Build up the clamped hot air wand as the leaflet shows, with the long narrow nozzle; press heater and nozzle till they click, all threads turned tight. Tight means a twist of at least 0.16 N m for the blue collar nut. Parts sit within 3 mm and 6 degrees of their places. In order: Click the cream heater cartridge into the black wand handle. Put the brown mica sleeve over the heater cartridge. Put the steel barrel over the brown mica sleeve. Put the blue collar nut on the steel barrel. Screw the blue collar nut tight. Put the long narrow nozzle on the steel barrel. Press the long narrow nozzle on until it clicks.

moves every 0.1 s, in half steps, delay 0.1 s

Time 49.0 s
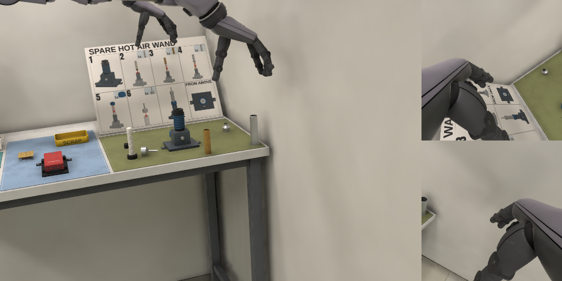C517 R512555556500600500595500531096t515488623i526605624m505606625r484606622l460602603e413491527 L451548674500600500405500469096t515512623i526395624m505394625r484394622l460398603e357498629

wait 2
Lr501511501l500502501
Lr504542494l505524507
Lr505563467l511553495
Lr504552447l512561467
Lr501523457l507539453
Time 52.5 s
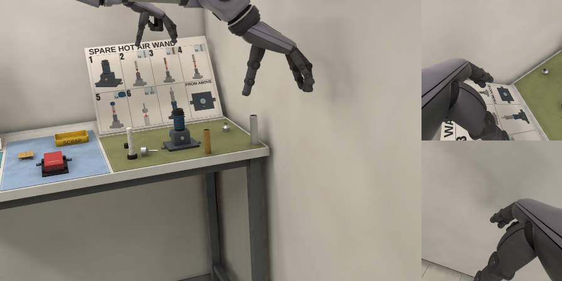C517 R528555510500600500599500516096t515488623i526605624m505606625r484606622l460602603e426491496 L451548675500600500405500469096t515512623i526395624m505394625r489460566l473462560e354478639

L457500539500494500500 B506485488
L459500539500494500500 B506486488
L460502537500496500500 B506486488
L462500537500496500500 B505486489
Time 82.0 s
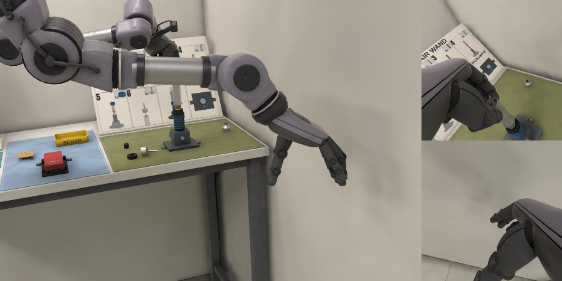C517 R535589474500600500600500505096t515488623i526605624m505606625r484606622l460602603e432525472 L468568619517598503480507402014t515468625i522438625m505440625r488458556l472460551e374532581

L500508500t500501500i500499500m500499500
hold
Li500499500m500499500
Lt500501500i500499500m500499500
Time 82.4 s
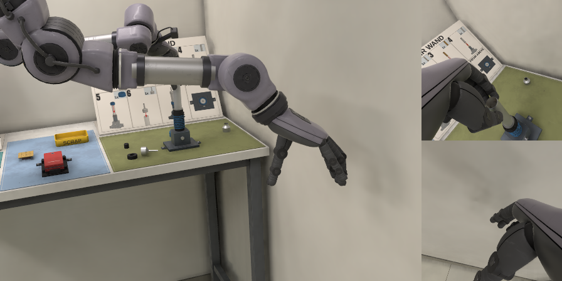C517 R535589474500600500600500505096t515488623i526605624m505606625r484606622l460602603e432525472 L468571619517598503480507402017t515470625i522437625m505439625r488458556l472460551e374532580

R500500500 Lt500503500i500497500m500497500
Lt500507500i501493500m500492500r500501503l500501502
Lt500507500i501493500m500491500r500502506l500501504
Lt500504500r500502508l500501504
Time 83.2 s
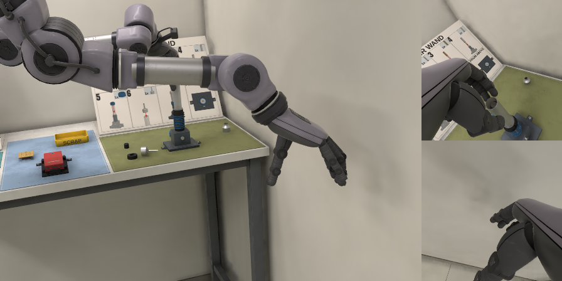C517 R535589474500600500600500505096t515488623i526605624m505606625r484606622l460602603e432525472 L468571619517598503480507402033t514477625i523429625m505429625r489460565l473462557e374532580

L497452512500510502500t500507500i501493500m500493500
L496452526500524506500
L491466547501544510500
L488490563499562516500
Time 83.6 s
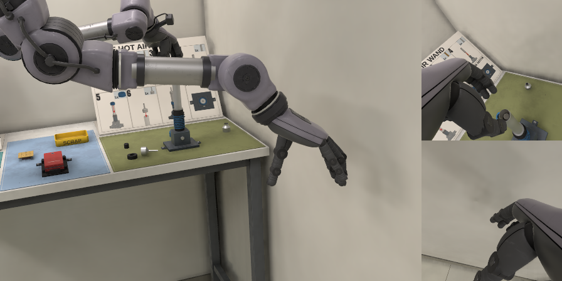C517 R535589474500600500600500505096t515488623i526605624m505606625r484606622l460602603e432525472 L468562623515599501467506406047t515484625i523422625m505422626r489460566l473462559e372530588

L485520573499572518500
L485552577499578520500
L487570567497570518500
L491572549497552512500
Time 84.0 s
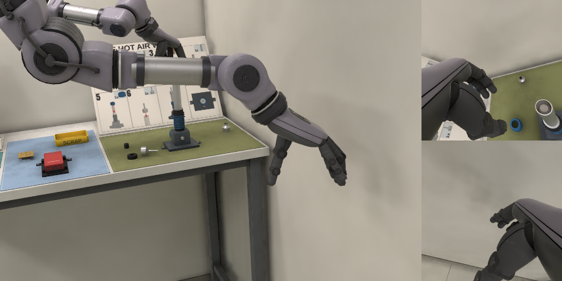C517 R535589475500600500600500505096t515488623i526605624m505606625r484606622l460602603e432525472 L464568638500600497423498436048t515484625i523422625m505422626r489460566l473462559e364506623

L494576534498534506500
L495578518500514502500
L496578506
L498576500
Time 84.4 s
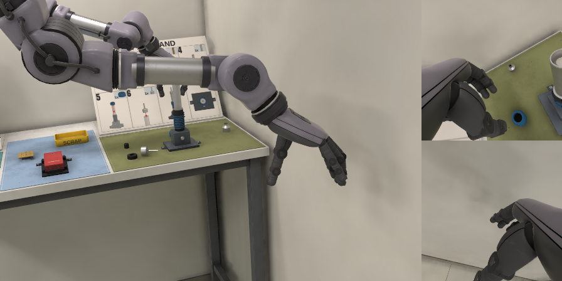C517 R535589474500600500600500505096t515488623i526605624m505606625r484606622l460602603e432525472 L463585644494600497412493453048t515484625i523422625m505422626r489460566l473462559e367508622

L500576502
L500576500
L500572498
L500562498
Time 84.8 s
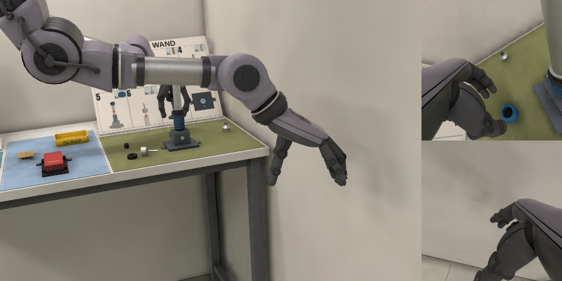C517 R535589474500600500600500505096t515488623i526605624m505606625r484606622l460602603e432525472 L463601644494600497412493453048t515484625i523422625m505422626r489460566l473462559e372519611

L500542500
L500518500
hold
hold
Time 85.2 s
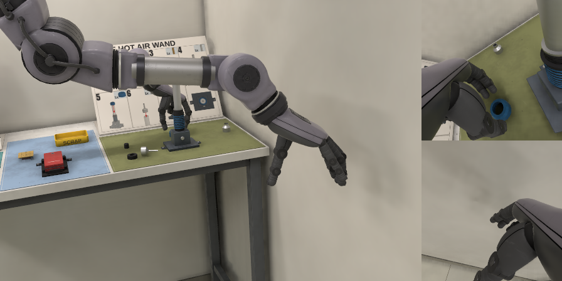C517 R535589474500600500600500505096t515488623i526605624m505606625r484606622l460602603e432525472 L463609644494600497412494453048t515484625i523422625m505422626r489460566l473462559e376523606

hold
hold
L500510502
L500518502
L500520500
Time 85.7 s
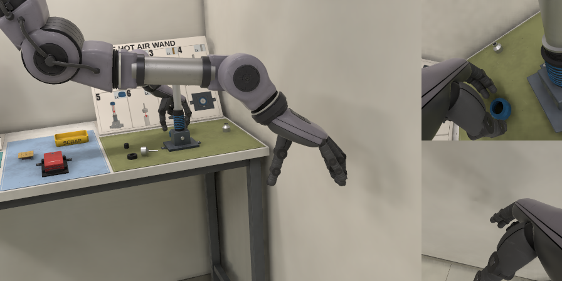C517 R535589474500600500600500505096t515488623i526605624m505606625r484606622l460602603e432525472 L463610644494600497412494453048t515484625i523422625m505422626r489460566l473462559e377524605

L500516500
L500510500
hold
L500500500
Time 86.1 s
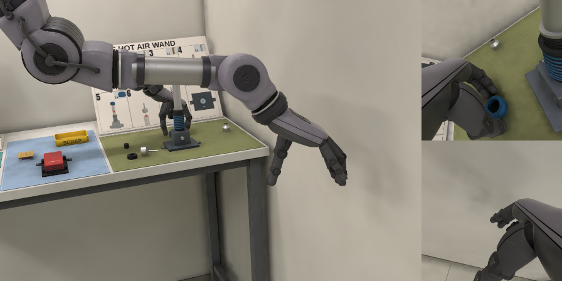C517 R535589474500600500600500505096t515488623i526605624m505606625r484606622l460602603e432525472 L463613644494600497412494453048t515484625i523422625m505422626r489460566l473462559e379525604

hold
Lt500496500i500502500m500502500
L500502500500500498500t500493500i500505500m500505500
L500504500t500493500m500505500
L500504500t500494500i500505500m500505500
Lt500495500i500505500m500505500
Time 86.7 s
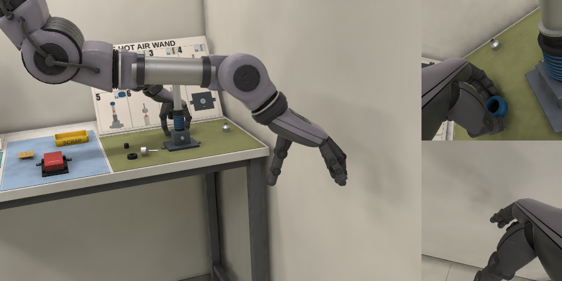C517 R535589474500600500600500505096t515488623i526605624m505606625r484606622l460602603e432525472 L463613644495600497412494453038t515479625i523426625m505426626r489460566l473462559e379525603

Lt500495500i500505500m500505500
Lt500499500i500501500m500501500
Lt501493498i500502499m500502499r500500499
Lt501487497i500505499m500504498r500500497l500500498
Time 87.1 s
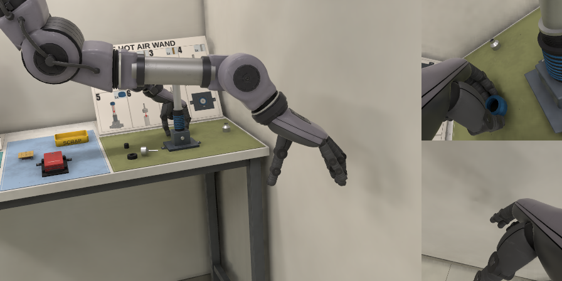C517 R535589474500600500600500505096t515488623i526605624m505606625r484606622l460602603e432525472 L463613644495600497412494453033t515477625i523428626m505429626r489460566l473462559e379525603

L500496500t502484495i499507498m500507497
L500488500t501486496i499508498r500500497l500500497
L500470500m500508498r500500497
L500448500i499508499l500500498
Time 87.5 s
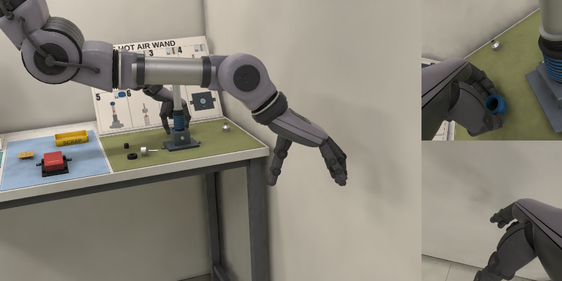C517 R535589474500600500600500505096t515488623i526605624m505606625r484606622l460602603e432525472 L463612644495600497412494453030t515474624i523429625m505429625r489460563l473462557e379525604

L500430500t501486497m500507498r500500497l500500498
L500424502
L500420500r500499497l500499498
L500422498
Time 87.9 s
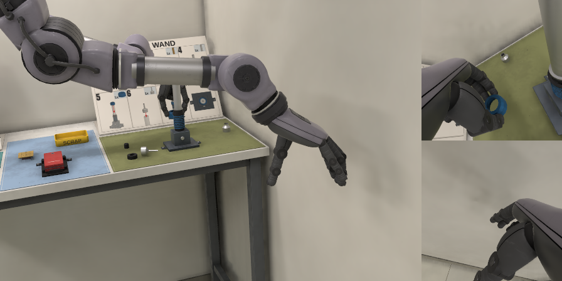C517 R535589474500600500600500505096t515488623i526605624m505606625r484606622l460602603e432525472 L463596644495600497412495453030t515475624i523429626m505430625r489460559l473462554e371519611

L500420496
L501422492500498500500r500499498l500499498
L505426482500482500500
L506426470500462500500
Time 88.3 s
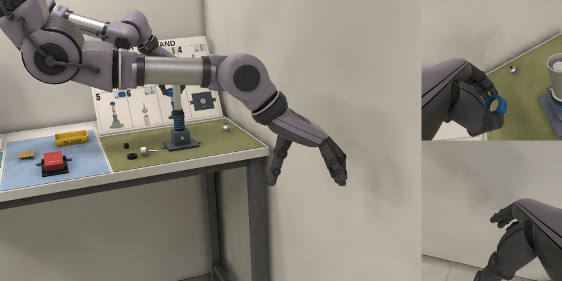C517 R535589474500600500600500505096t515488623i526605624m505606625r484606622l460602603e432525472 L463579643496600498413495451030t515475624i523429626m505430625r488458557l472461552e366507623

L511430457498444502500
L514430445498432502500
L516440439500428500500
L514456437500426500500
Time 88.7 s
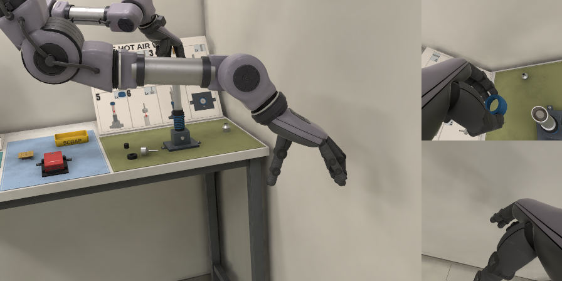C517 R535589474500600500600500505096t515488623i526605624m505606625r484606622l460602603e432525472 L465563633498600495442495419030t515475624i523429626m505430625r488458556l472460551e368511619

L514476441498430502500
L514488447498436502500
L511500457500452502500
L508506467500472502500
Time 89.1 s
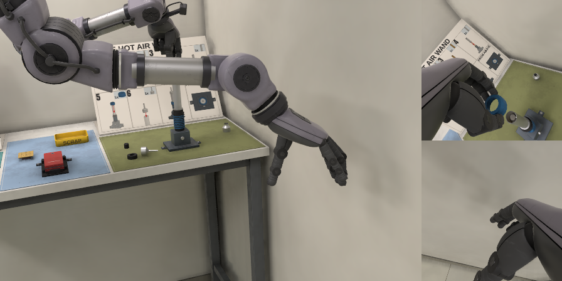C517 R535589474500600500600500505096t515488623i526605624m505606625r484606622l460602603e432525472 L468558622501600494487494401030t515475624i523429626m505430625r488458556l472460551e384530592

L505506484500488502500
L504502496500496502500
hold
hold
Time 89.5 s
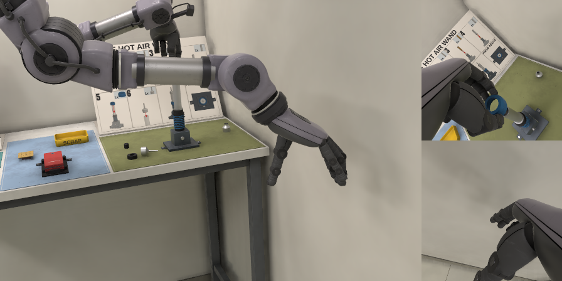C517 R535589474500600500600500505096t515488623i526605624m505606625r484606622l460602603e432525472 L469559619500600494496494400030t515475624i523429626m505430625r488458556l472460551e390533584

L500510496502500496500
L500518496501500492500
L498526496
L498526498502500498500
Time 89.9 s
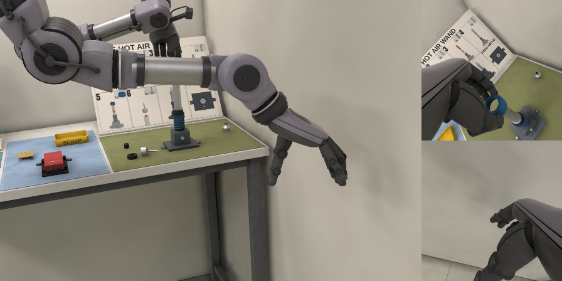C517 R535589474500600500600500505096t515488623i526605624m505606625r484606622l460602603e432525472 L469562618503600495496495400030t515475624i523429626m505430625r488458556l472460551e388533582

L500524500
L500522500
L500522500
L500520500
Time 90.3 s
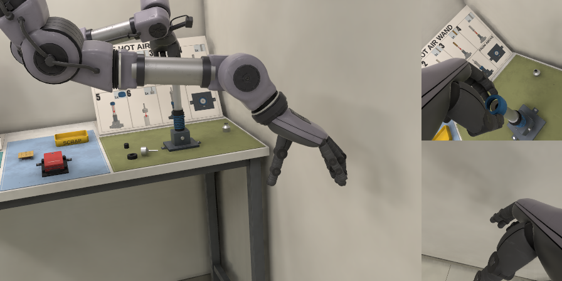C517 R535589474500600500600500505096t515488623i526605624m505606625r484606622l460602603e432525472 L469568618504600496496496400030t515475624i523429626m505430625r488458556l472460551e386534580

L500512500
hold
hold
L500522500
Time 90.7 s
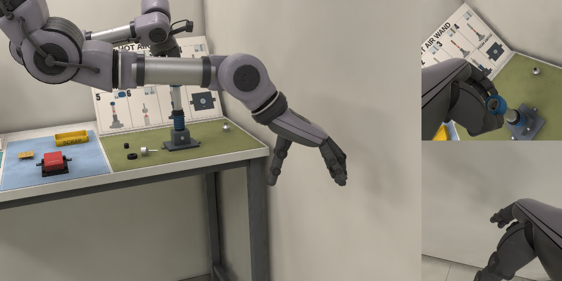C517 R535589474500600500600500505096t515488623i526605624m505606625r484606622l460602603e432525472 L469569618504600496496496400030t515475624i523429626m505430625r488458556l472460551e386534580

L500548500
L500566498
L500568498
L500558500
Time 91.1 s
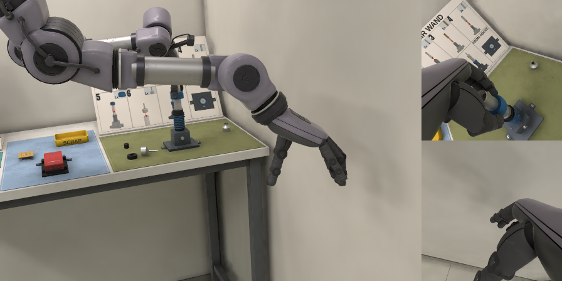C517 R535589474500600500600500505096t515488623i526605624m505606625r484606622l460602603e432525472 L469580618504600496496496400030t515475624i523429626m505430625r488458556l472460551e385534578

L500542500
L500522500
L500506500
hold
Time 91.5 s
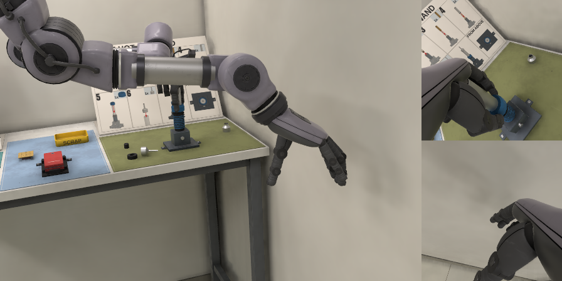C517 R535589474500600500600500505096t515488623i526605624m505606625r484606622l460602603e432525472 L469587618504600496496496400030t514475624i523429626m505430625r488458556l472460551e386534577

hold
L500502500500530500500t503483496i499509498m500507498r500499500l500499499
L500502500500562500500
L498502500498588500500
L500502500498606500500
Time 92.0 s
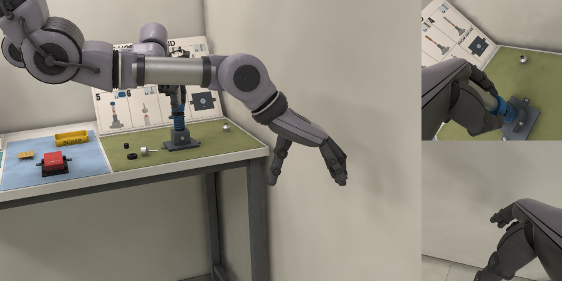C517 R535589474500600500600500505096t515488623i526605624m505606625r484606622l460602603e432525472 L468587618503600496475496403030t515475624i523430625m505430625r488457556l472460551e381534579

L500502498500612498500
L500502498500614498500
L498502498498614498500
L498502498498612498500
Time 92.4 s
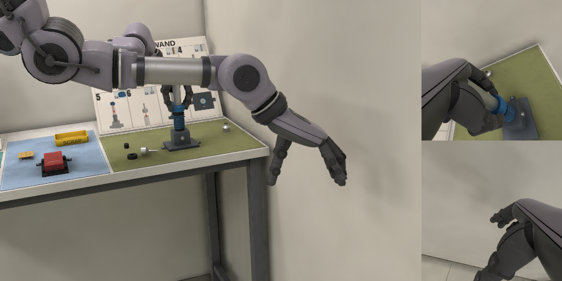C517 R535589475500600500600500505096t515488623i526605624m505606625r484606622l460602603e432525472 L468588618498600495413496451030t516475624i523430625m505431625r488457556l472459551e368526596

L498502498498608498500t500483496
L498502498498606500500
L498502498498604500500
L498502498498606500500
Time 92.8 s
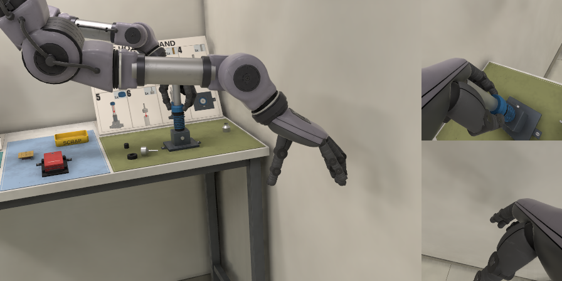C517 R535589475500600500600500505096t515488623i526605624m505606625r484606622l460602603e432525472 L468588618495600498404496528030t515475624i523430625m505430625r488457556l472459551e371515616

L498502498498610500500
L498502498498610500500
L500502498498614500500
L500502498498612502500t501487497i500507499m500506499
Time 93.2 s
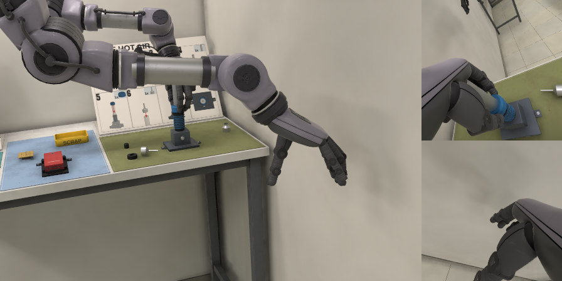C517 R535589474500600500600500505096t515488623i526605624m505606625r484606622l460602603e432525472 L468588619496600502453496588030t515474624i523429625m505430625r488457556l472459551e388515619

L498502498500600502500t500495499i500503499m500502499
L498502498500582502500t500501500i500499500m500499500
L498502498500550502500
Li500499500m500499500
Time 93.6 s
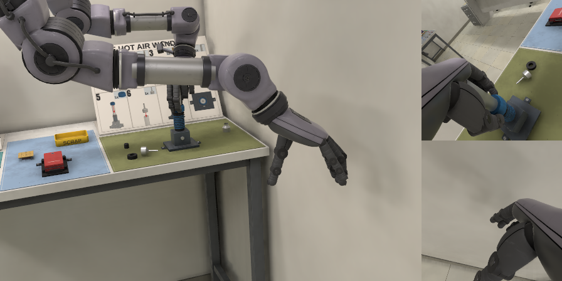C517 R535589474500600500600500505096t515488623i526605624m505606625r484606622l460602603e432525472 L468588619498600504523496597032t515476624i523429625m505429625r488457556l472459551e407520610

L500500500500504502500t500500499i500499500m500499500
Lt500502500i500497500m500497500
L500500498t500507500i501495500m500494500r500501502l500501502
Lt500507500i500496500m500495500r500502506l500501504
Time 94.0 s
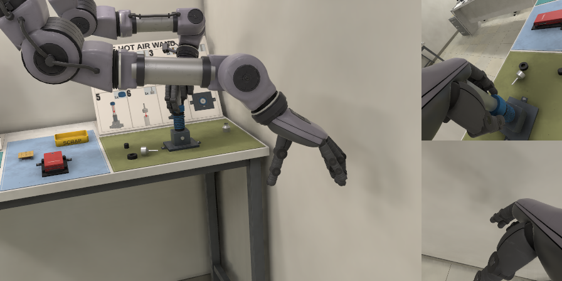C517 R535589474500600500600500505096t515488623i526605624m505606625r484606622l460602603e432525472 L468588619498600504531497595035t515477624i523427625m505428625r488457556l472459551e410520608

L498500500500498500500t500504500i500498500m500498500r500503507l500501504
L500500500500476502500r500502506l500501505
L502500502500446506500r500501504l500501504
L502500502501418510500r500500503l500501504
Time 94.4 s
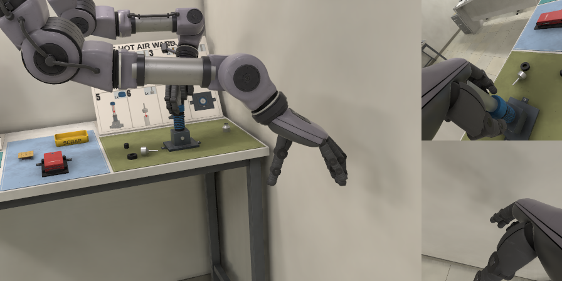C517 R535589474500600500600500505096t515488623i526605624m505606625r484606622l460602603e432525472 L468588618496600504524497597045t515483624i523423625m505423625r489460563l473461555e408520609

L502500502499398510500l500501503
L500500502497388510500
L500500504493384511500
L502500504490384507500
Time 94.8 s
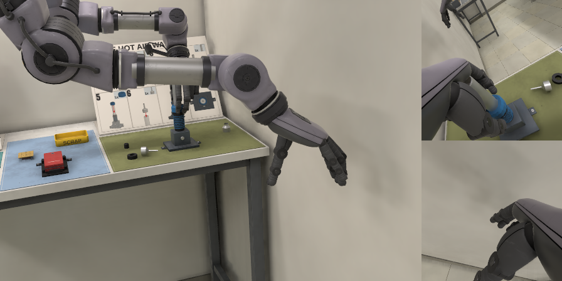C517 R535589474500600500600500505096t515488623i526605624m505606625r484606622l460602603e432525472 L468588619487599498456496590044t515483624i523423625m505424625r489460566l473462559e394516617

L500500502490386505500
L498500502490394503500
L498500502488398501500
L498500500490402499500
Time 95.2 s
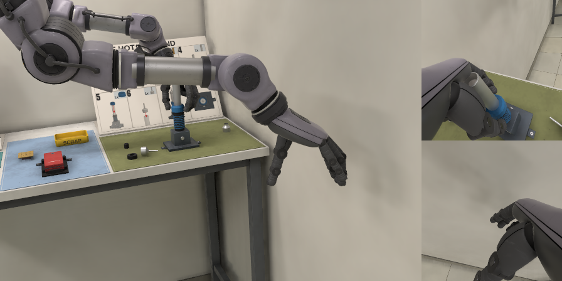C517 R535589474500600500600500505096t515488623i526605624m505606625r484606622l460602603e432525472 L468588619490598481404495528044t515483624i523423625m505424625r489460566l473462560e376512621

L498500500490402497500
L496500498492402495500
L494500498491400493500
L496500496493398492500
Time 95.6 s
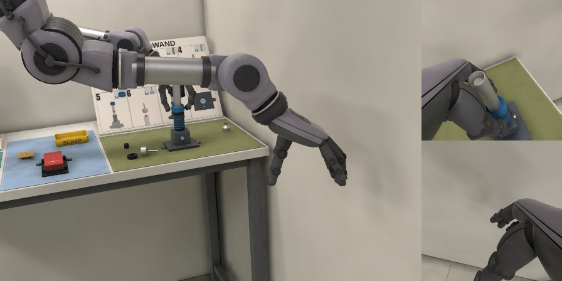C517 R535589474500600500600500505096t515488623i526605624m505606625r484606622l460602603e432525472 L468588619508596472410495457044t515483624i523423625m505424625r489460566l473462560e365517610

L496502494496394494500
L498502494500386496500
L500502494502382498500
L501500492502384500500
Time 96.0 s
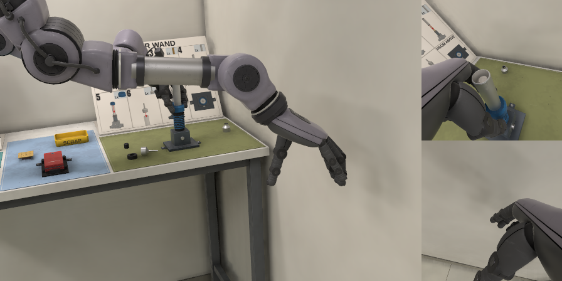C517 R535589474500600500600500505096t515488623i526605624m505606625r484606622l460602603e432525472 L468588619530594484467495406044t515483624i523423625m505424625r489460566l473462560e365528588

L501498492502382500500
L503498492502384502500t500497500i500503500m500503500
L506500494500386502500t500495500i500505500m500505500
L506498494500394502500i500505500
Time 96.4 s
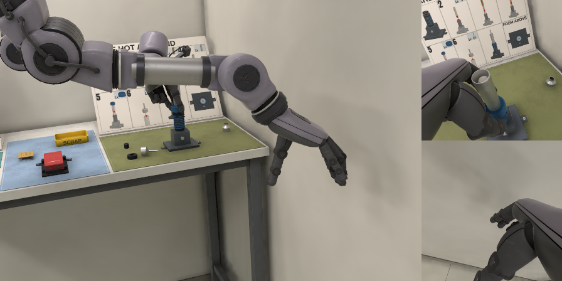C517 R535589474500600500600500505096t515488623i526605624m505606625r484606622l460602603e432525472 L468588618532594513550495414043t515482624i523424625m505424625r489460566l473462560e386535571

L504498496500410504500t500496500i500505500m500504500
L502498498500434504500t500496500i500505500m500504500
L502498500500468502500t500501500i500505500m500504500
Lt501498500i500501500m500501500
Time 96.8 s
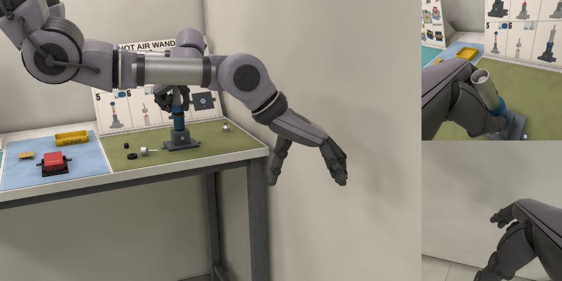C517 R535589474500600500600500505096t515488623i526605624m505606625r484606622l460602603e432525472 L468588618517594530593496463033t514478624i523430626m505429625r489460566l473462560e408533571

Lt502491498i500504499m500503499r500500498l500500498
Lt502483496i500506498m500505498r500500497
L500500500500512502500t502482496i499508498m500507498l500500497
L498500502500540500500t501482496i499509498m500508498r500500497
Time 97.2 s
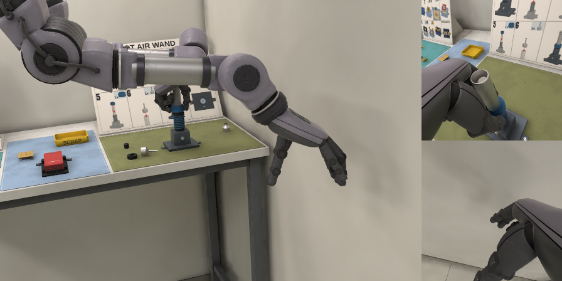C517 R535589474500600500600500505096t515488623i526605624m505606625r484606622l460602603e432525472 L468588618515594531594496466031t515477624i522431625m505431625r489460564l473462558e409533571

L496500502500568500500m500508497r500500497l500500498
L494500504500592498500t501484496i499510498l500500498
L496500506500604498500t502483496r500500497l500500498
L496500506502606498500
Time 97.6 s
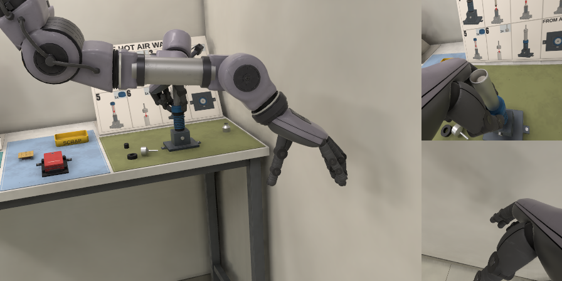C517 R535589474500600500600500505096t515488623i526605624m505606625r484606622l460602603e432525472 L468588618527594520569496428030t515476624i522431625m505431625r489460561l473462556e395535569

L498500506502610498500i499509498r500499497l500499498
L500500506500606498500
L500500506500608498500
L502500506500608498500m500507498r500499499l500499498
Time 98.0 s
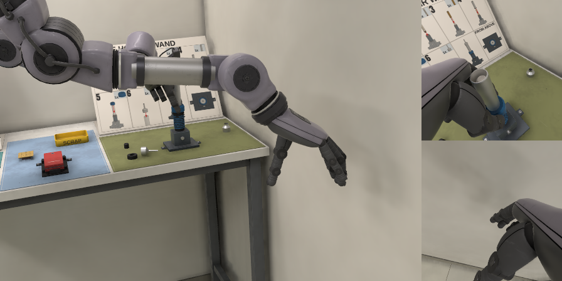C517 R535589474500600500600500505096t515488623i526605624m505606625r484606622l460602603e432525472 L468588618534594495496496400030t515476624i522432626m505431624r488459557l473461553e371532579

L502500504498604498500
L504500504498602498500
L504500502498594498500t500483496r500499499l500499499
L504500502498588500500
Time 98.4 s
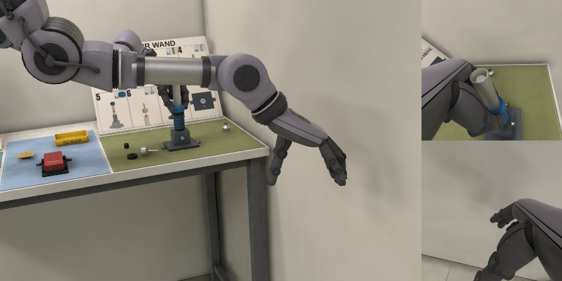C517 R535589475500600500600500505096t515488623i526605624m505606625r484606622l460602603e432525472 L468588619521594473427496432030t515476624i522432626m505431625r488458557l472461552e362521601

L504500502500586500500
L504500500500584500500
L504500500498584500500
L504500500498590502500
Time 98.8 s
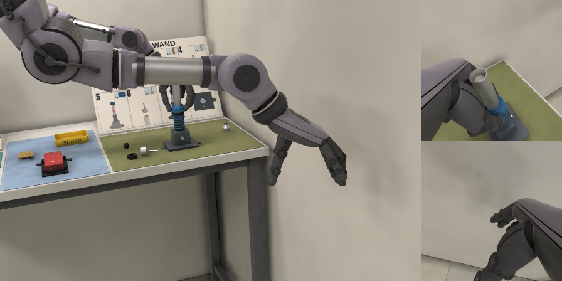C517 R535589474500600500600500505096t515488623i526605624m505606625r484606622l460602603e432525472 L469588619500594467401497490030t514476624i522432626m505431625r488457556l472460551e370512619

L504500498498596500500
L504500496498604500500
L504500494498608500500
L504500494498610502500
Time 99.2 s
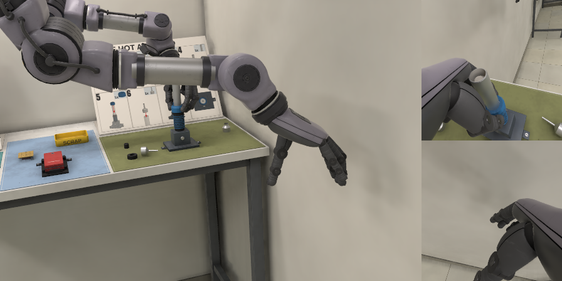C517 R535589474500600500600500505096t515488623i526605624m505606625r484606622l460602603e432525472 L469588619479594474418497557030t514476624i522431626m505431625r488457556l472460551e390514621

L502500494498606502500t501488497i500507498m500505498
L502498494500590502500t500497500i500502500m500502500
L500498494500572502500t500501500i500499500m500499500
L500498496500540504500
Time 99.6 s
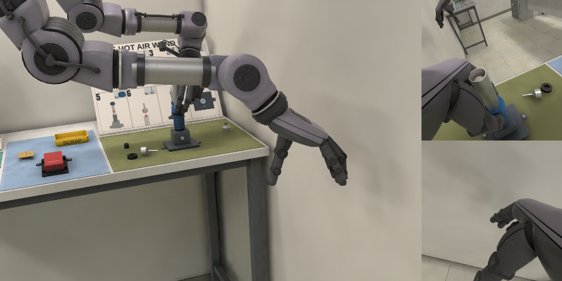C517 R535589474500600500600500505096t515488623i526605624m505606625r484606622l460602603e432525472 L469588618467594496479497598030t515476624i522431626m505431625r488457556l472460551e416518609

Lt500500499i500499500m500499500
L498500498500502502500t500500499i500499500m500499500
Lt500503500i500497500m500496500
Lt500506500i501493500m500493500r500501503l500501503
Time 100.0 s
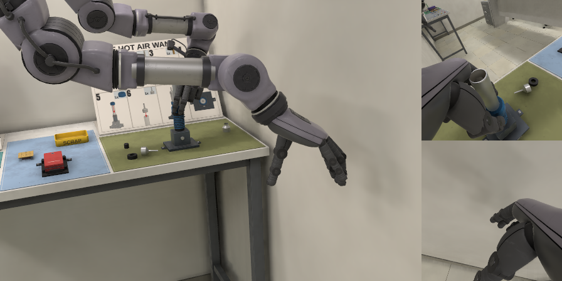C517 R535589474500600500600500505096t515488623i526605624m505606625r484606622l460602603e432525472 L469588618466594501496497600034t515478624i523430626m505429625r488457556l472460551e422518605

L502498500500498500500m500495500r500501505l501502505
L502500502500478500500t500502500i500497499m500498500r500501505l501502506
L500500504500448500500r500501506l500501505
L496502506500422500500r500501505
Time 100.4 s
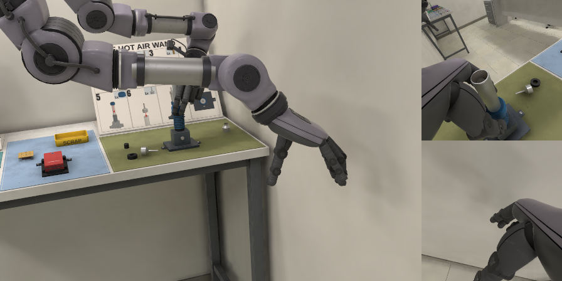C517 R535589474500600500600500505096t515488623i526605624m505606625r484606622l460602603e432525472 L469588618466594499490497599045t515484624i523423626m505423625r488459560l473462556e420518606

L494502506500402500500r500501504l500500502
L494500506498392500500
L494498504498392498500
L496500502500394498500r500500501
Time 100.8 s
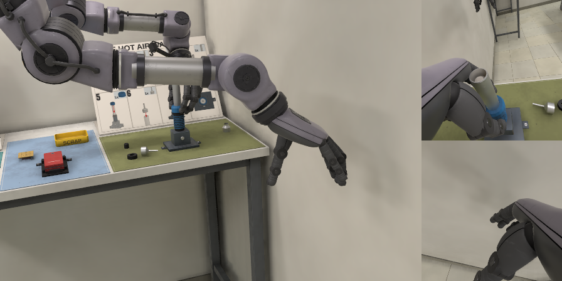C517 R535589474500600500600500505096t515488623i526605624m505606625r484606622l460602603e432525472 L469588619472594479430495571044t515483624i523424625m505424625r489460565l473462559e397516618

L494502500500396498500
L494500500498404498500
L496498498498412496500
L498500496500416496500
